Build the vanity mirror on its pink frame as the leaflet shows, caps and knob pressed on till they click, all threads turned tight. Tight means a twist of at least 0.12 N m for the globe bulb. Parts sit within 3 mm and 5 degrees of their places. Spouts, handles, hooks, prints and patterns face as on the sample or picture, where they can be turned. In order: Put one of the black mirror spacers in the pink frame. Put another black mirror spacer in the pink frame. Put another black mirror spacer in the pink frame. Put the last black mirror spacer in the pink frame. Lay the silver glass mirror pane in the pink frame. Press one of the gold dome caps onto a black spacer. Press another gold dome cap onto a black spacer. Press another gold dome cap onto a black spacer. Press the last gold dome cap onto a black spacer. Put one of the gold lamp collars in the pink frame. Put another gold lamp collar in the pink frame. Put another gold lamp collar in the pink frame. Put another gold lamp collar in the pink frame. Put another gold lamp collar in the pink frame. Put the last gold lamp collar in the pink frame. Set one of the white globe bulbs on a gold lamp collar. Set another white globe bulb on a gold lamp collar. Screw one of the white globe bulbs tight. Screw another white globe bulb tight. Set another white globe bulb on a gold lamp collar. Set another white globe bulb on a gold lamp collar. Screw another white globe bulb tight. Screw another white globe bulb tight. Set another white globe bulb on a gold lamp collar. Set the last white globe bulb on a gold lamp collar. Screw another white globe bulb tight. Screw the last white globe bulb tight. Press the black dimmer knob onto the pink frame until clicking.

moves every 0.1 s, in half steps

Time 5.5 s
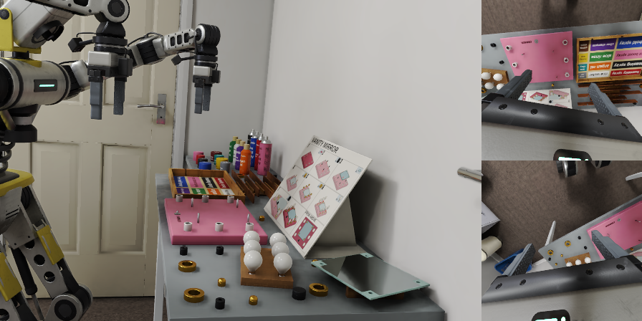C511 R431530496500600500510500599110e369468460 L473532595500600500510500599110e424489646

hold
hold
R499500496500504500500
R499498486499510498500
R497498477499516496500
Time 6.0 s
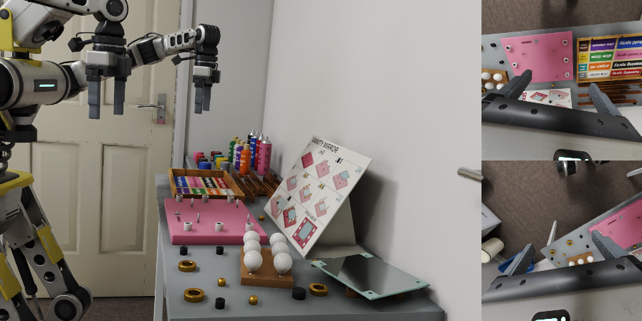C511 R431530495500600500514500599110e368469459 L473532595500600500510500599110e424489646

R496496470498520494500e474498493
R494496461498526494500e469496494
R491496453498532494500e464498490
R487496449498538491500e457504488
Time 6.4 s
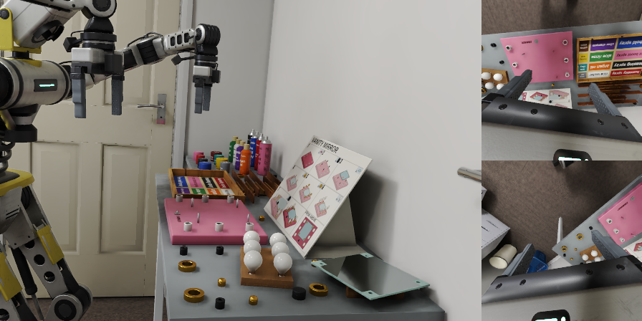C511 R429529485505600498536500593110e362468457 L473532595500600500510500599110e424489646

R485498443500542490500e453506486
R482500440502546490500e449510485
R478502438504550489500e446514484
R474508439505554491500e444518481
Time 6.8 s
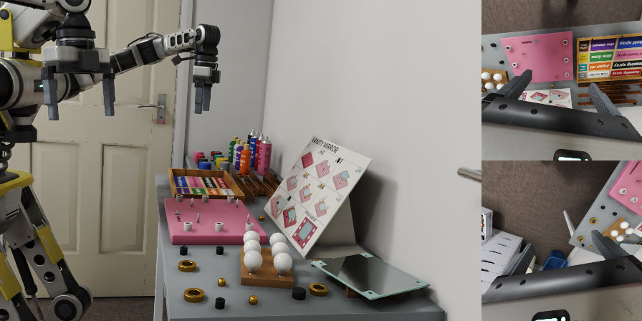C511 R425529472512599496567494574110e350471454 L473532595500600500510500599110e424489646

R471512441508556491500e444524481
R472518446510556490500
R471524451512556490500
R472530459517556492500e447542479
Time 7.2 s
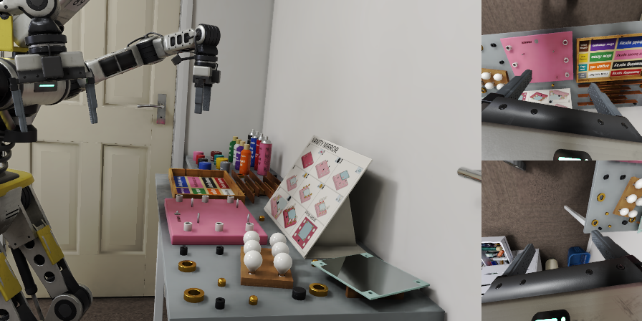C511 R418534461519598499590483539110e338477450 L473532595500600500510500599110e424489646

R474536467519554492500e452548479
R477540478521552494500e458550480
R480544488522550495500e464554480
R487546497523548494500e471556483
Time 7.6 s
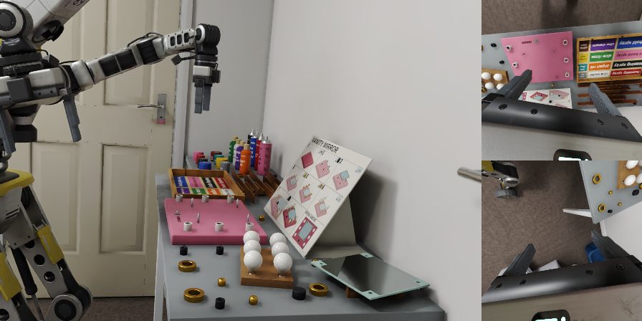C511 R414543457525596507597475499110e329488445 L473532595500600500510500599110e424489646

R492548506525546496500e476558483
R498548517524542498500e488558482
R502546524526538500500e495556484
R505542532524534501500e500556484
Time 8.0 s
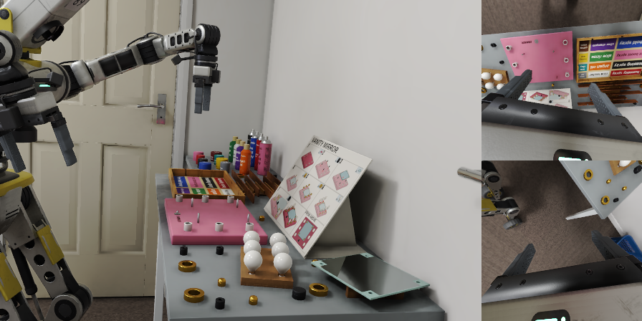C511 R413552460530594515592476468110e325501442 L473532595500600500510500599110e424489646

R510538538524530501500e507550487
R513534541522526502500e513544487
R511528542521524504500e514542489
R512524544518522503500e518534491
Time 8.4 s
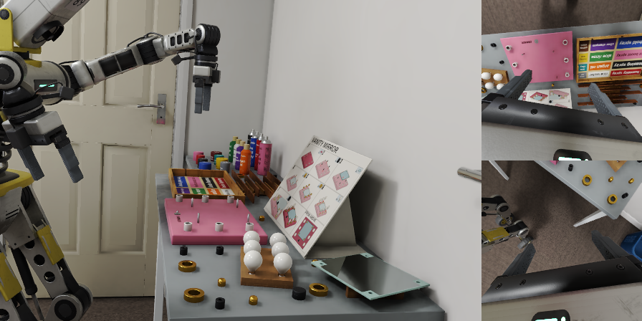C511 R416560470533591525582485444110e328511439 L473532595500600500510500599110e424489646

R512520544517518505500e521528491
R511518542514516504500e521528491
R510514538513514503500e518524493
R508510535511512501500e517516496
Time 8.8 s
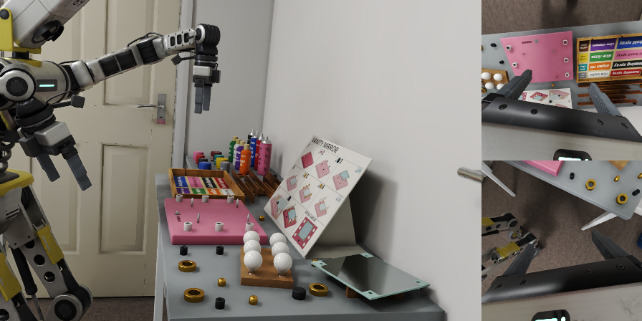C511 R419563478534589530576493435110e332517437 L473532595500600500510500599110e424489646

R507508531510510502500e516514495
R506506526508508504500e515510496
R504506520505506503500e515506496
R503504516504504502500e510504497
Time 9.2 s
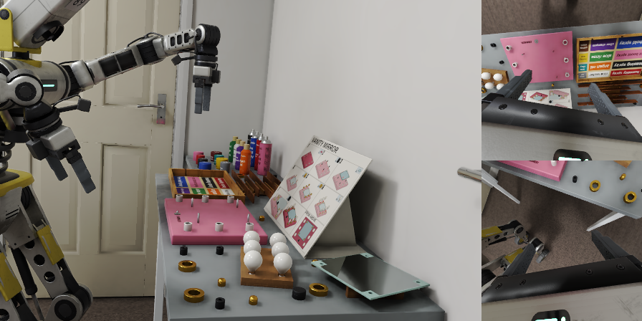C511 R420565484534588533571499430110e335519436 L473532595500600500510500599110e424489646

R503502510503502500500e506504498
hold
R500500503
hold
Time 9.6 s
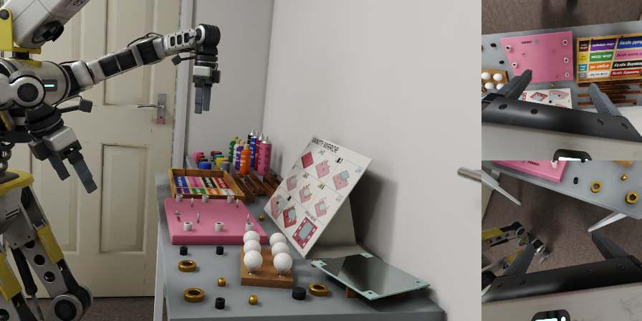C511 R420565485534588534571500429110e336520436 L473532595500600500510500599110e424489646

R500500500
hold
R500502500 L500502500
R500512500e500512500 L500512500e500510500
R500528500e500528500 L500528500e500526500
R500542500e500540500 L500542500e501540502
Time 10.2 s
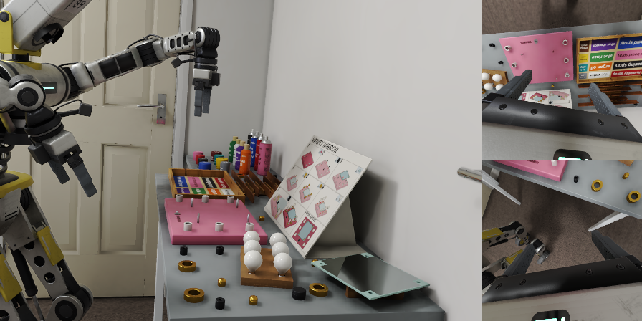C511 R420568485534588534571500429110e336522436 L473535595500600500510500599110e424492646

R500550500e498540501 L500550500e503546503
R500544500e498538501 L500544500e501542502
R499540498e500538500 L500540500e500538500
R500536500e500538500 L500536500e499536498
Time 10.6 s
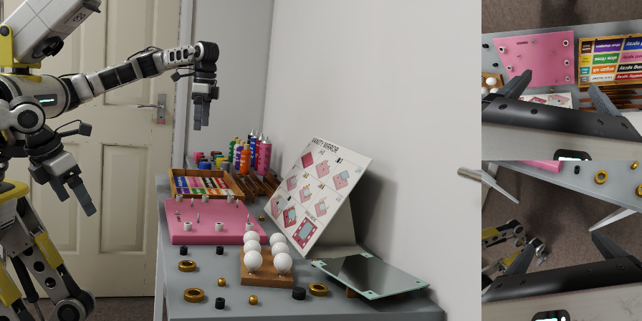C511 R420577485534588534571500429110e336531436 L473544595500600500510500599110e424501647

R500534500e500540500 L500534500e499538498
R500522500e500536500 L500522500e497530497
hold
hold
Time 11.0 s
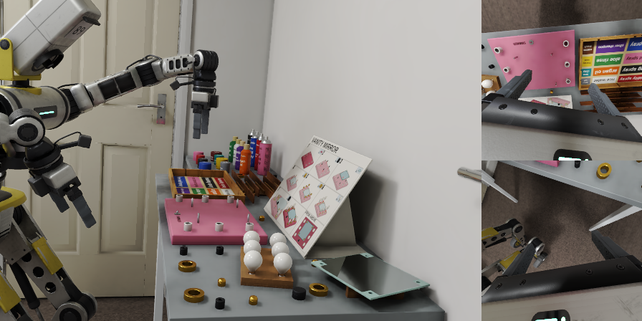C511 R420583485534588534571500429110e336538436 L473550595500600500510500599110e424507646

hold
hold
hold
L483506498499498506500
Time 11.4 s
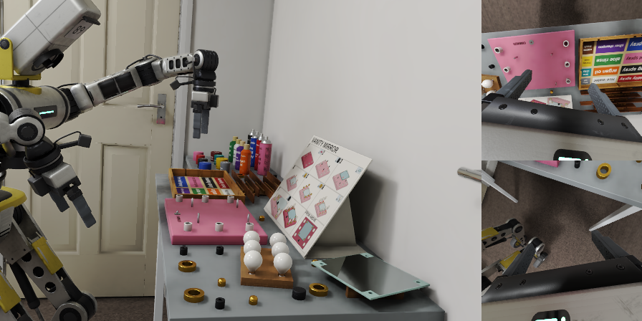C511 R420583485534588534571500429110e336538436 L473550595500600500510500599110e424507646

L464512493502494512500
L440520486502490519500
L421526482501486527500
L410530480500484531500
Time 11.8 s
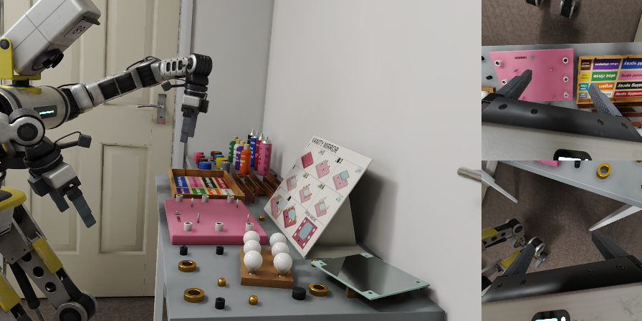C511 R420583485534588534571500429110e336538436 L461554592487599501503500600110e424508648

L407530480500484531500e498512517
L405532481500486531500e498512517
L405532481498486532500e497514518
L405532481496484534500
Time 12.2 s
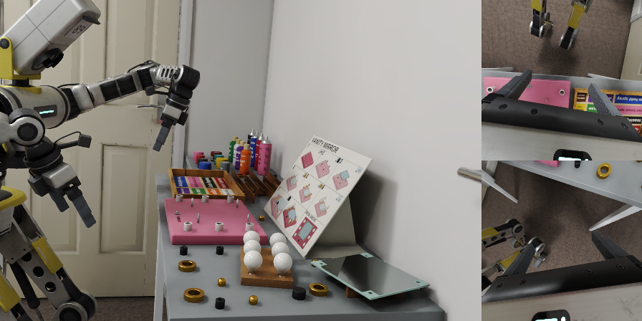C511 R420583485534588534571500429110e336537436 L440561589464593498492500600110e423511652

L407530480495484532500
L407530480494484531500
L407530480494484531500
L417528483494486528500e497524518
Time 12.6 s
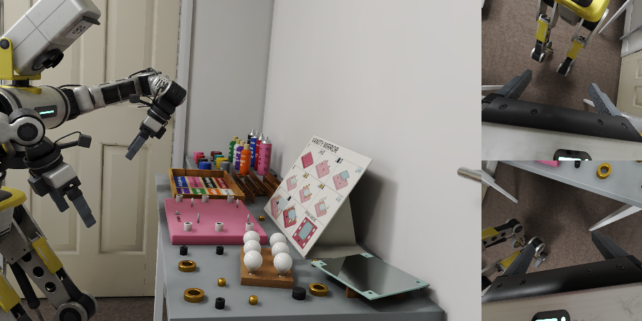C511 R420583485534588534571500429110e336537436 L420567584444582489480500598110e423517657

L431522484494488525500e495520519
L450516489495492517500e497518513
L468510492496494511500e498514510
L485506497
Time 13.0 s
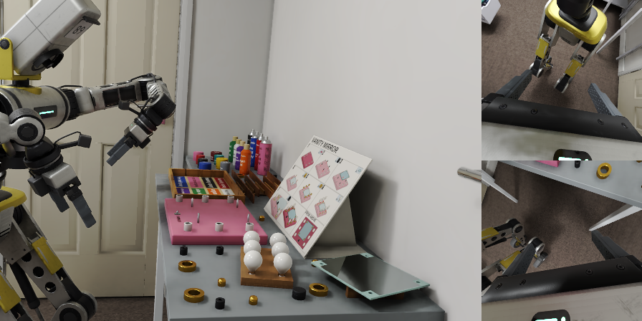C511 R420583485534588534571500429110e336538436 L408571582435574482474500596110e422521660

hold
L500500500
hold
hold
B506500499
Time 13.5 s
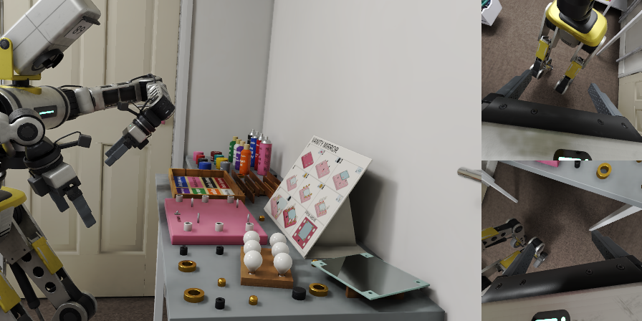C511 R420583485534588534571500429110e336538436 L408571582434573482473500596110e422521660

B518500497
B531500495
B542500494
B551500493
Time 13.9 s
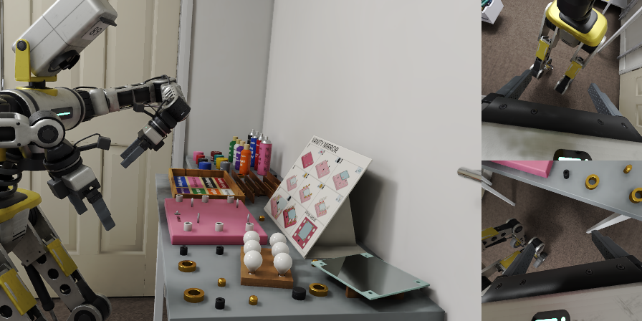C511 R433583482535588533570500428110e346538435 L422571579434573483475500597110e435521658

B558499491
B563499490
B564499490
B563500490
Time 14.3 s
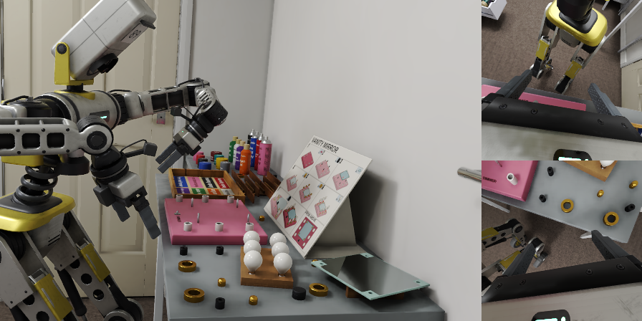C511 R455583477535588532568500427110e369538432 L446571574434573485477500597110e464521652

B559500491
B553500492
B545499493
B534499495
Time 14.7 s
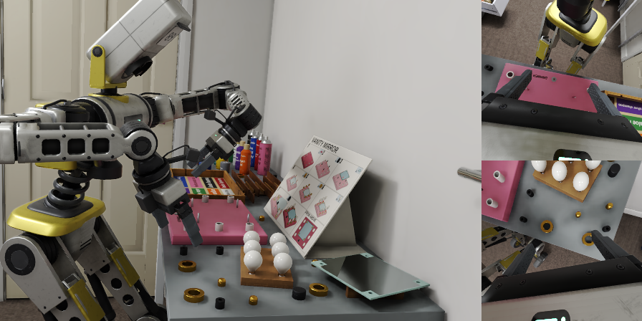C511 R478583471536588531566500425110e389538428 L472571568433573486480500598110e489521646

B523500497
L498500501500500500500 B510500498
L498500501
hold
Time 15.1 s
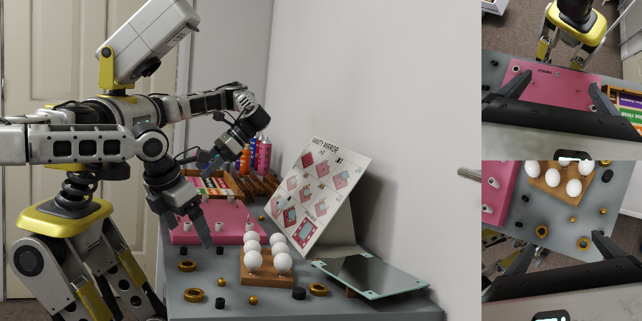C511 R481583470536588531566500424110e394538427 L476571567433573487480500598110e496521644

hold
hold
hold
L500480500500490500460
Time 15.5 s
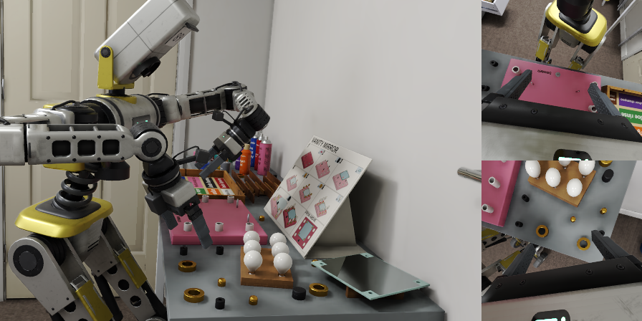C511 R481583470536588531565500424110e393538427 L476571567433573486480500598109e496521644

L501458502500478500460
L504446512500470500460
L509444527500464500466
L517460543500462500500
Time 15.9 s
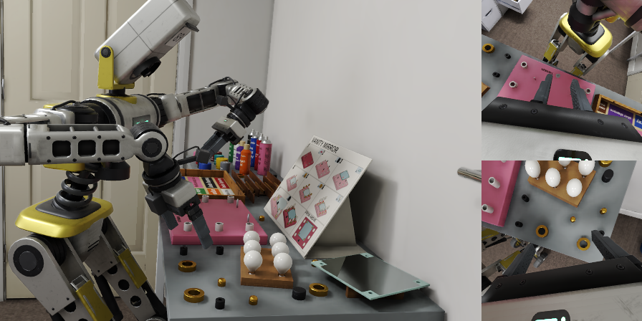C511 R481583470536588531566500424110e394538427 L477561570438573473460500592036e489519654

L521482558500462500500
L527502565500462500500e428524571
L526512567500464500500e426530565
L526514567500464500500e426538557
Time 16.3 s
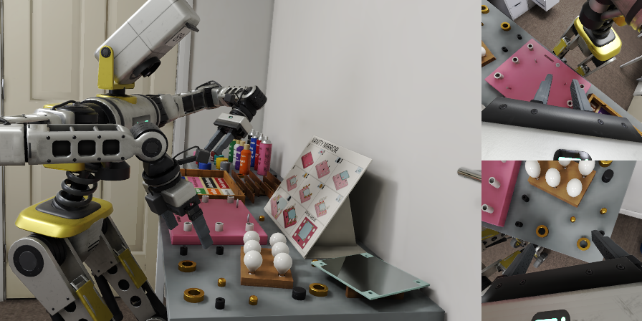C511 R481583470536588531566500424110e393538427 L482560584448573456436500577036e474524669

L526514567501464502500e426538549
L527514565501462502500
L527514565502462499500
L526514567502462499500
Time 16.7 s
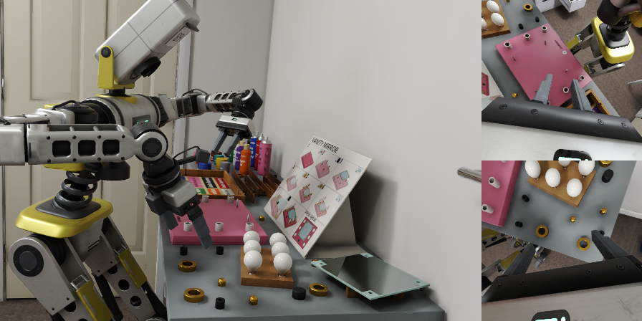C511 R481583470536588531565500424110e393538427 L489563600464573442415500552036e458533679

L526514567500464500500
L524516565500464500500
L527514565500462500500
L527514565500462500500
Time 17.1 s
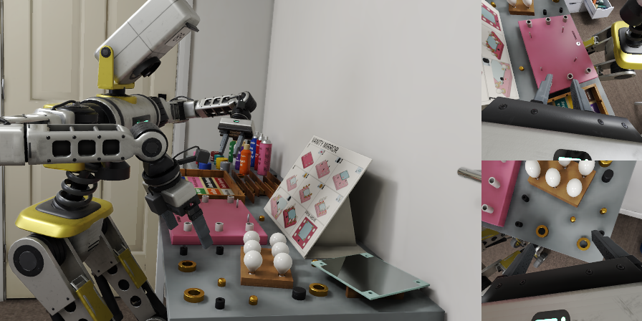C511 R481583470536588531565500424110e393538427 L495566614482573434403500526036e443541683

L526514567503462500500
L524514565503464500500e454528501
L527514565500464500500e460528499
L527514565500462500500e462522497
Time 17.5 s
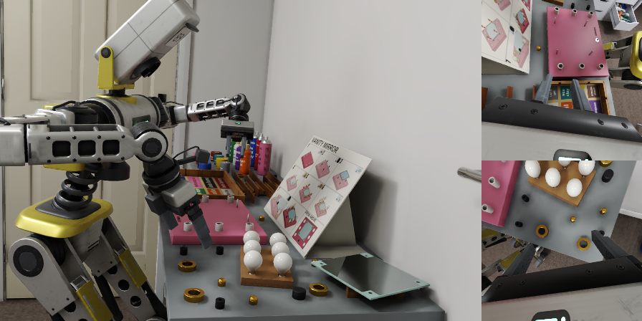C511 R481583470536588531565500424110e394538427 L501569629501573432400500498036e433547683

L527514565500462500500e463520496
L527514565502462499500
L527514565502462499500
L524514565500462500500
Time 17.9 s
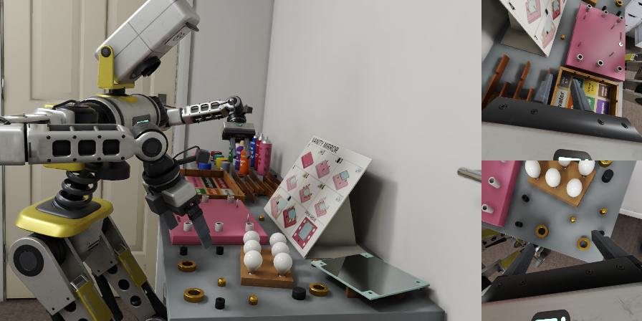C511 R481583470536588531566500424110e394537427 L506572643521573435405500470036e426550682

L526514567500462500500
L526514567500462500500e483512495
L527514565500464500500e486514496
L527514565500462500500
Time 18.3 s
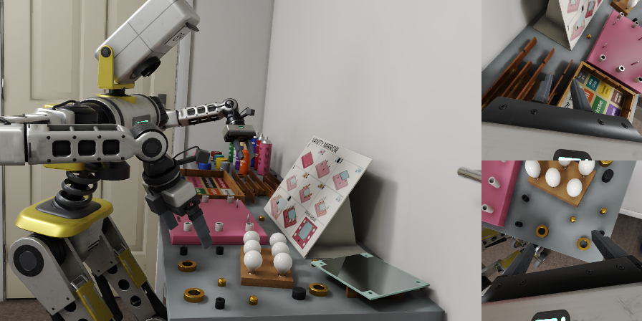C511 R481583470536588531566500424110e394537427 L512575657538573443417500445036e422553681

L527514565503462500500
L524514565503462500500
L524514565500462500500
L526514567499462498500e496506498
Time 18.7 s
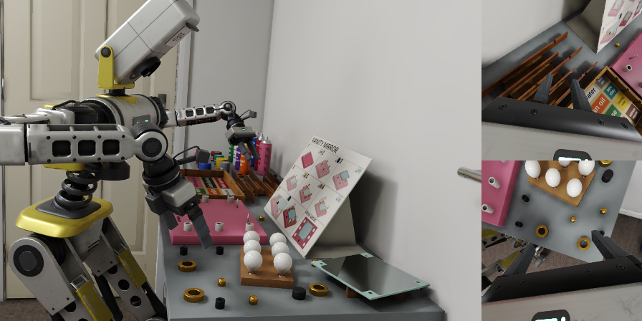C511 R481583470536588531565500424110e394537427 L517578670550573454433500426036e420552681

L527514568500462500500
L527514565500462500500
L527514565502462499500
L526514567502462499500
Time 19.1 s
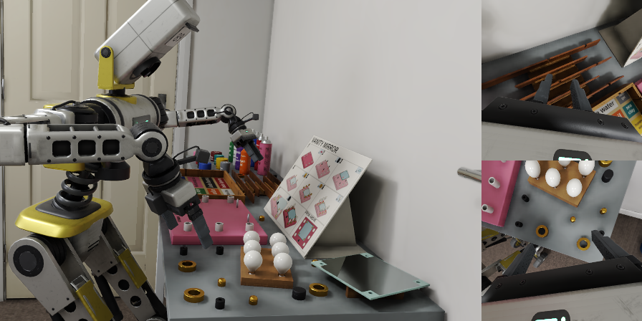C511 R481583470536588531565500424110e394538427 L524582686563573473460500408036e421552681

L526514567500462500500e513496503
L526514564501462502500e515496503
L527512565502462499500e519490505
L526514567502462499500e519486505
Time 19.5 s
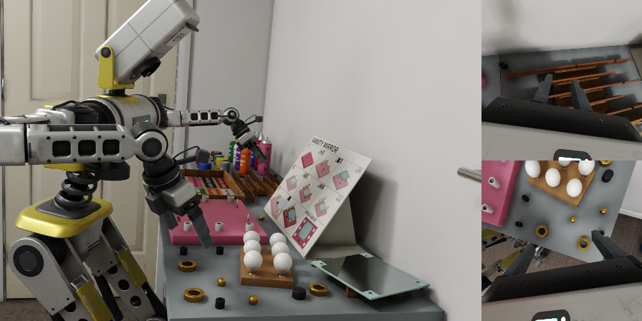C511 R481583470536588531565500424110e394538427 L530584701568573491488500401036e424550682

L526514567500462500500e524488504
L526514567500462500500e529488505
L526512567500462500500e531484503
L524514565501462502500e535484502
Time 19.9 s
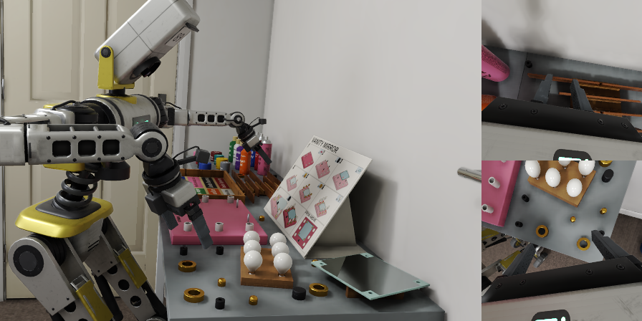C511 R481583470536588531565500424110e394538427 L535587715567573511516500401036e430547683

L527512565502462499500
L527514565502462499500
L524514565500462500500
L524514565500462500500
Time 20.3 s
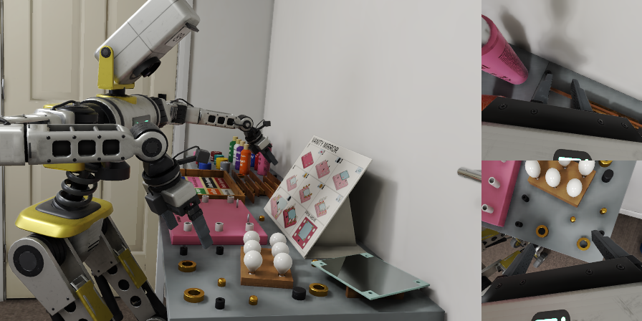C511 R481583470536588531565500424110e394538427 L541590727563573527540500408036e441542683

L523518561500464500500
L519528549501466502500
L513538536501468502500
L508540519500478500500
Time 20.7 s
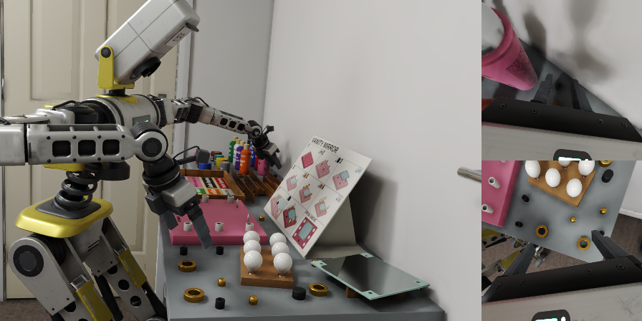C511 R481583470536588531565500424110e394538427 L545597739552573543563500423036e455539680

L502534506500488500500
L498522501
L500512500
hold
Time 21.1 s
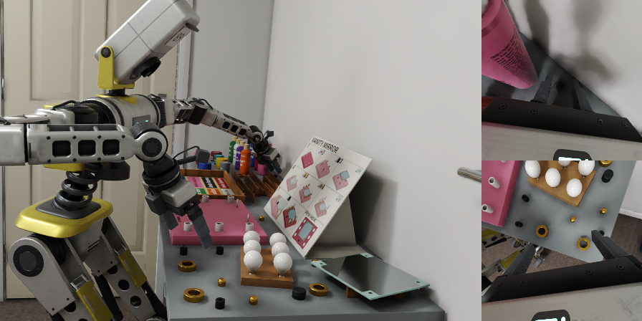C511 R481583470536588531565500424110e394538427 L545601739551573545566500425036e458539679

hold
hold
L499508498
L499516498
L499520498
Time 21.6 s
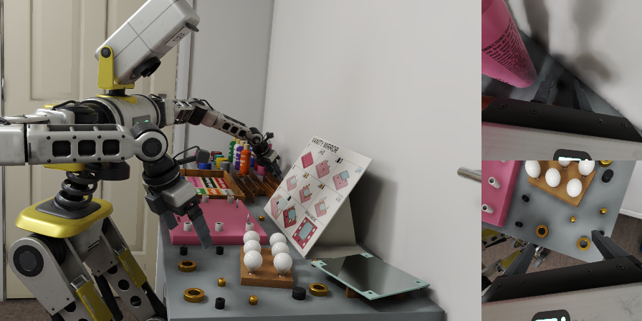C511 R481583470536588531565500424110e394538427 L545604739551573545566500425036e459539679

L499520498
L500514500
L500510500
L500504500
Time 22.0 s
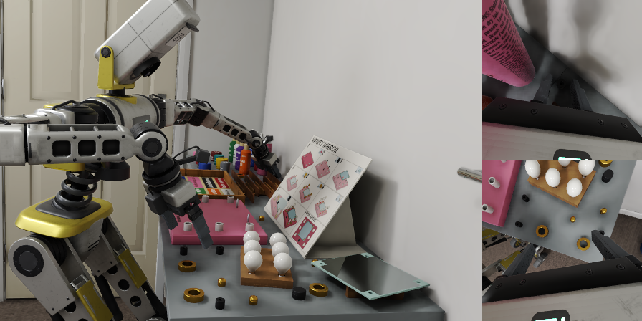C511 R481583470536588531565500424110e394538427 L545606739551573545566500425036e460540678

hold
hold
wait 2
L500500500500500500476
hold
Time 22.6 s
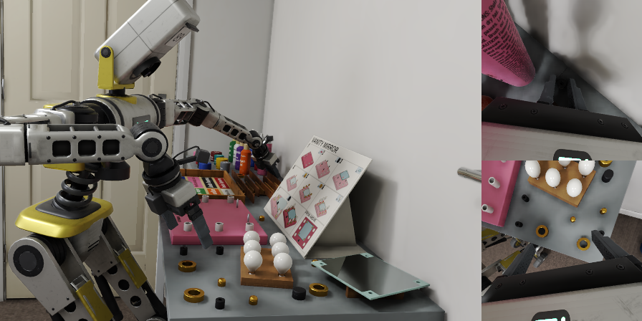C511 R481583470536588531565500424110e394538427 L545606739551573545566500425017e460540678

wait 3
L500500500500500500494
hold
hold
L500480500500502500500
L499458498500508500500
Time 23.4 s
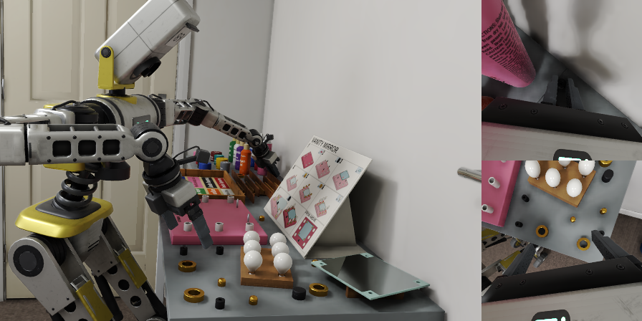C511 R481583470536588531565500424110e394538427 L545604739552573544565500424016e459540678

L497436493500520500500
L496428483500530500500
L492432465499534498500
L487444446499534498500
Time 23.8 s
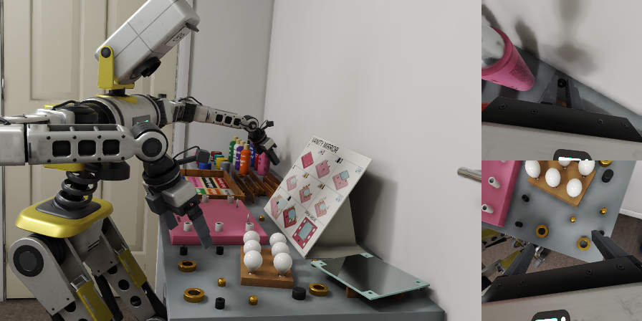C511 R481583470536588531565500424110e394538427 L543589733560573532547500412016e449540681

L482466430500536500500
L479484419500536500500
L479496414500536500500
L478500412500538500500
